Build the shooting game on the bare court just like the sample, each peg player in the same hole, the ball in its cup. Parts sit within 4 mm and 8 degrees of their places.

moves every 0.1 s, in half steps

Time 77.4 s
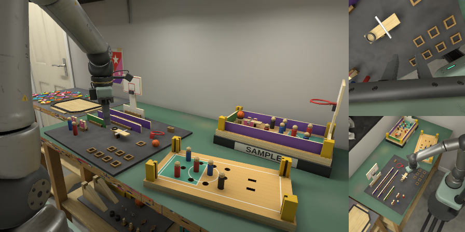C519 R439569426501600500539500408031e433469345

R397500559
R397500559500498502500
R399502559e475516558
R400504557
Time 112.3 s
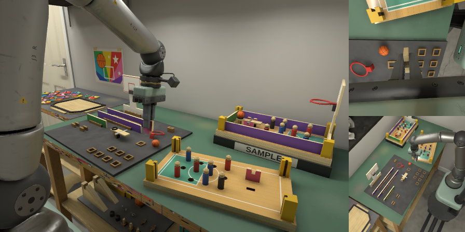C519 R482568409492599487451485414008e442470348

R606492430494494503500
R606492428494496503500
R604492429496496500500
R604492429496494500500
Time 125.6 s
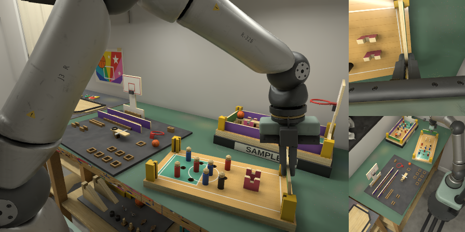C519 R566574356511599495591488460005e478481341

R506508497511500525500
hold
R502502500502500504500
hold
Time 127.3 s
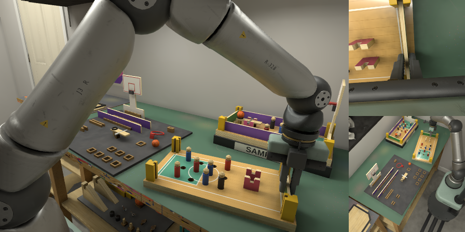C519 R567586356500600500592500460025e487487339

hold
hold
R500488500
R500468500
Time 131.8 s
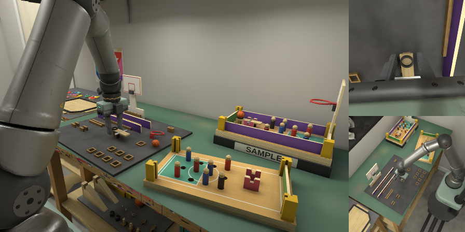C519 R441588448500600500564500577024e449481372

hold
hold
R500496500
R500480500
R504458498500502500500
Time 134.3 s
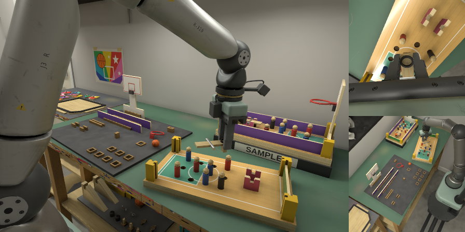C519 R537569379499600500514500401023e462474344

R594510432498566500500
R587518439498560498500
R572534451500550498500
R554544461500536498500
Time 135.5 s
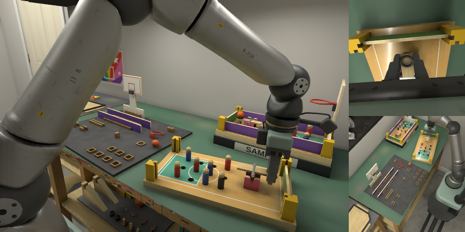C519 R560581363499600500460500408023e480483347

R498512500
R500510498
R500514500
R500518500
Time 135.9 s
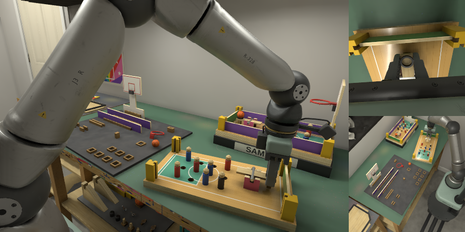C519 R560584363499600501461500408023e481484347

R500512500
hold
hold
R500500500500500500517
hold
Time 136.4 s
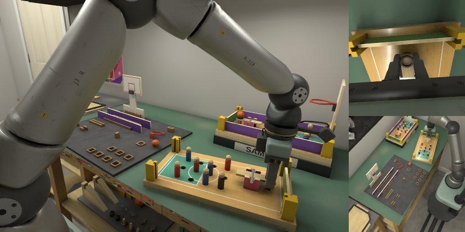C519 R560585363499600501461500408023e482485347

hold
hold
R500496500
R500478500
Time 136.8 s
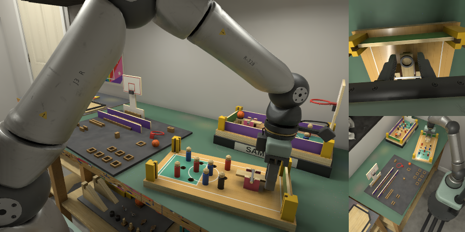C519 R560585363499600501461500408040e482485347

R495460505500496500500
R471452526500478500500
R446454553500458500500
R426470572500442500500
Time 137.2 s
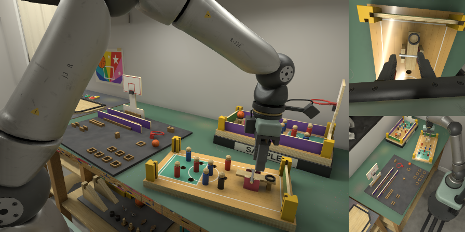C519 R552575371499600501482501402040e475480346

R415486579500432500500
R410496584500430500500
R408498586500430500500
R410500586500428500500
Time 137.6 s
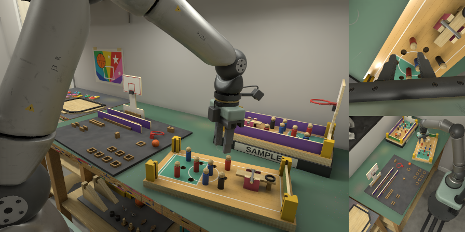C519 R532574389499600500535500406040e464476347

R410500586500428500500
R410500586500428500500
R408500586500428500500
R408498586500430500500
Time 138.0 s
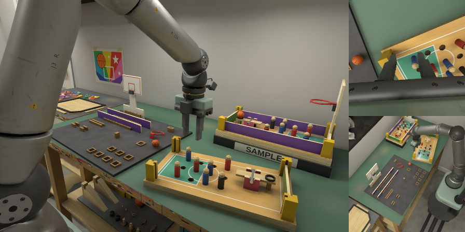C519 R512574408500600499579500439040e458474349

R410498588500430500500
R410500588500428500500
R410500586500428502500
R408500586500428502500
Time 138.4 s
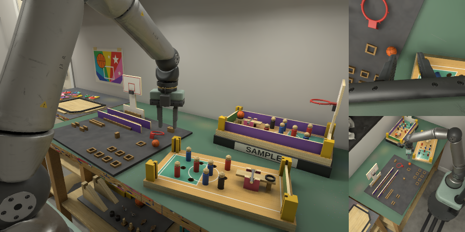C519 R492574427500600499599500489040e455475354

R410500586502428500500
R410500586502428500500
R410500586500430502500
R412502586500432502500
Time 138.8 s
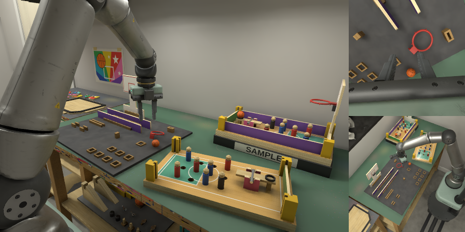C519 R472574446500600499590500543040e456478364

R413504581502432500500e509530553
R422512572502440500500
R437520560500450500500
R460526537500470500500
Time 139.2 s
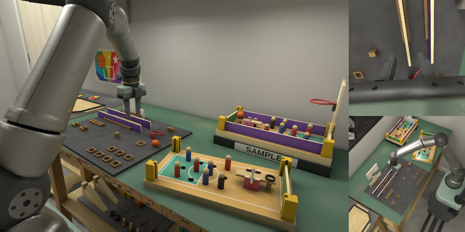C519 R456577461500600499565500576040e457485376

R484526516502488500500
R497516504
hold
R500500500500500502500
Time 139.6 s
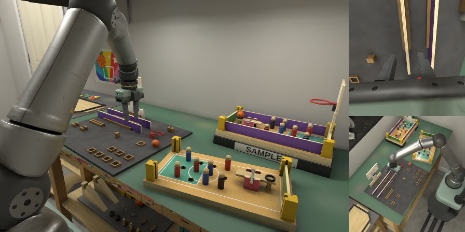C519 R455580462500600500563500578040e457487378

hold
R502500500500500500500
R496500500500500500486
R481502512
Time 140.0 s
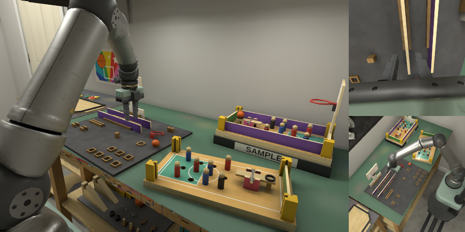C519 R455580462500600500563500578026e457487378

R463506529
R443508547
R431512559
R431520559
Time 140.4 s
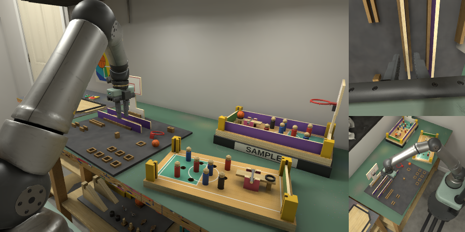C519 R442582473500600500562500578026e453492387

R443526547
R467530526
R489530509
R500520500
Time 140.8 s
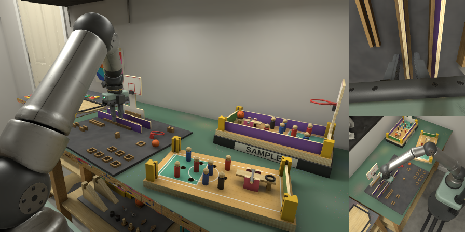C519 R436588478500600500563500578026e450498394

hold
hold
hold
R500500500500500500474
hold
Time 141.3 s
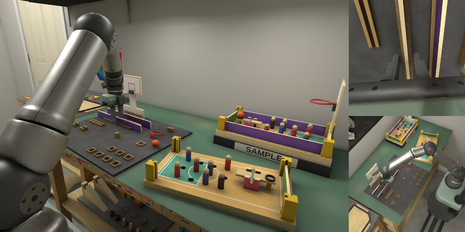C519 R436588478500600500563500578018e450498394

hold
hold
R500496500
R500480500
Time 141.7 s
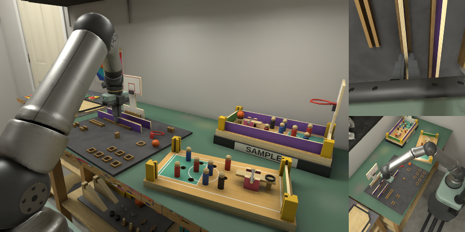C519 R436588478500600500563500578005e450498394

R504462498
R522446483498498500500
R544440466496496502500
R566452447497496504500
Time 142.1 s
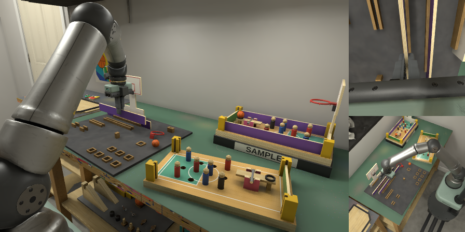C519 R442576473499600499561502579005e452494389

R581470436495494505500
R588482429493494505500
R592486426492494503500
R594488426492494503500
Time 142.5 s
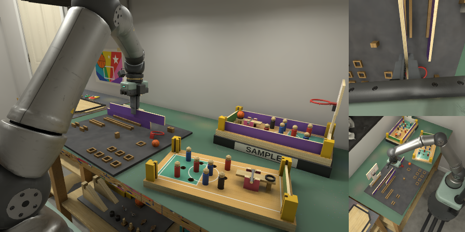C519 R462572457496600494557507582005e459486376

R594488426493492505500
R592488426493492505500
R592486426494494503500
R594486426494494503500
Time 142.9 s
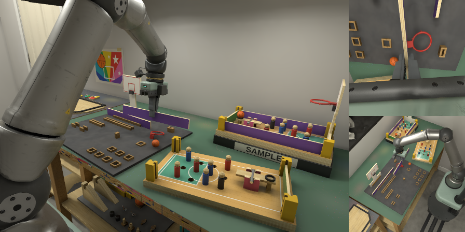C519 R480570443493599490553512584005e464482365

R593488424492494503500
R594488426492492503500
R592488426493492505500
R594488426493494505500
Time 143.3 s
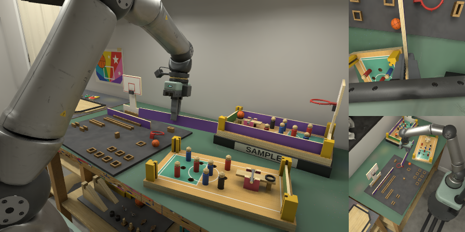C519 R503567424490598484547519586005e469481358

R594488426492494503500e533506472
R592486426492494503500
R592488426492494503500
R590490430492492503500
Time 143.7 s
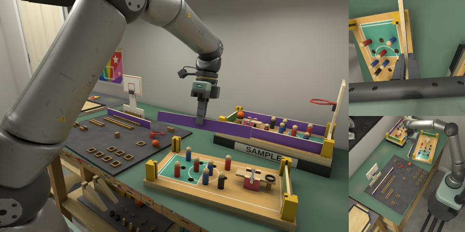C519 R523564408489597478542525587005e476483352

R586494433494492503500
R575504440494494501500
R562512450494496501500
R538520469
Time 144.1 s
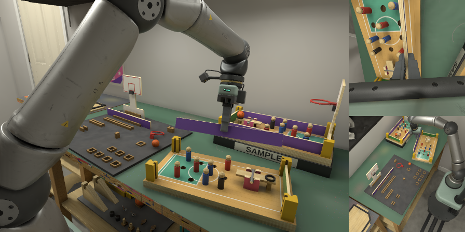C519 R539565396488596473538529588005e483486350

R516522486
R502514498
hold
hold
hold
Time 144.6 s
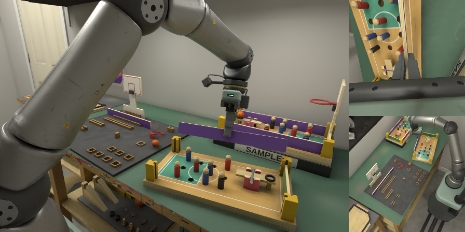C519 R540568395488596473538529588005e485487349

R500512502
R500524502
R500526500
R500522500
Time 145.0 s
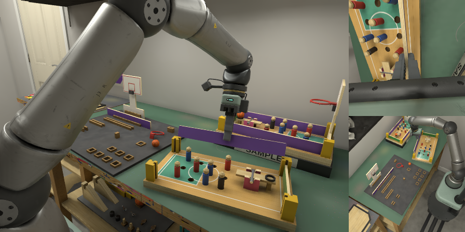C519 R540571395488596473538529588005e486488350

R502512504504500498500
R503504508509500495500
R500502504523500489500
R498502496534500486500
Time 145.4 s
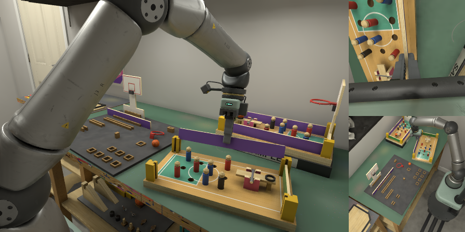C519 R540574396491597478539523589005e484486347

R497502490533500486500
R497508492525500491500
R498506498513500494500
hold
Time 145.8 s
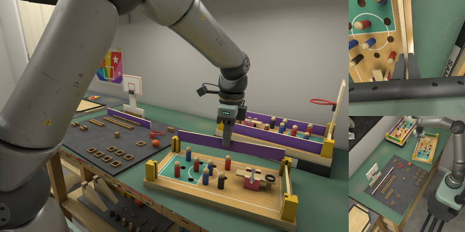C519 R539575395500600500540500592005e477480339

R500500500
hold
hold
R500514500
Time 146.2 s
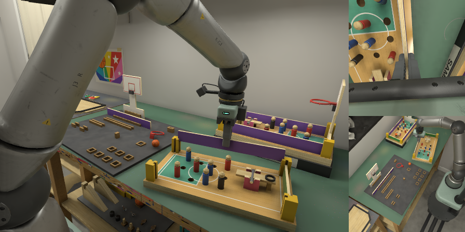C519 R539575395500600500540500592005e477480339

R500530500
R500538500
R500538500
R500532500
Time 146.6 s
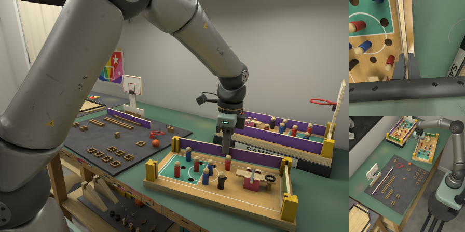C519 R539583395500600500540500592005e480482340

R500522500
R500512500
hold
hold
